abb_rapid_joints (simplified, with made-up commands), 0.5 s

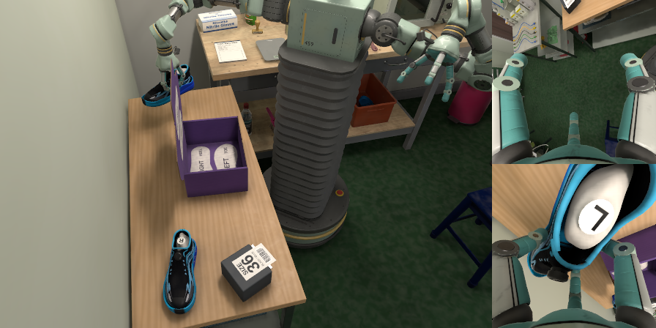R joints 110 93 -118 102 118 -96 -28, 339 -557 1030, 3 3 -100, 39 92 4, 55, tips 0 -52 146, 22 14 144, -23 17 145. L joints 8 75 55 141 -126 134 -125, 312 391 1296, 66 -15 -73, -44 -87 -23, 142, tips 0 82 147, 71 -41 147, -71 -41 147. Torso joints 492. Base. Camera 1393 336 1941, -62 -31 -72, -45 89 -1
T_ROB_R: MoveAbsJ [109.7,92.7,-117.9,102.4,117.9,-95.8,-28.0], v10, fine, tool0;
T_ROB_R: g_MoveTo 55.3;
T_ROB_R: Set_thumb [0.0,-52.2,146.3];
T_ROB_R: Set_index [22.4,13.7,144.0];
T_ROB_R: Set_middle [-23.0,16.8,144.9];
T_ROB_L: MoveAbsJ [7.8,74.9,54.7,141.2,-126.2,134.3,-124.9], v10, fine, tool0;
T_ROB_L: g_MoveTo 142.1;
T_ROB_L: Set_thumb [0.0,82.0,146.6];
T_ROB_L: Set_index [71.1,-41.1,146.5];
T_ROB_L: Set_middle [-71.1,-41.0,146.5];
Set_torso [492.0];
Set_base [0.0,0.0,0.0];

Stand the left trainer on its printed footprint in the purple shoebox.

T_ROB_R: MoveAbsJ [106.9,99.9,-114.0,123.2,115.7,-101.1,15.7], v200, fine, tool0;
T_ROB_R: g_MoveTo 40.0;
T_ROB_R: Set_thumb [0.0,-31.8,143.4];
T_ROB_R: Set_index [26.0,3.7,142.7];
T_ROB_R: Set_middle [-23.7,0.9,142.1];
T_ROB_L: MoveAbsJ [7.7,74.9,54.5,141.2,-126.2,134.1,-124.9], v10, fine, tool0;
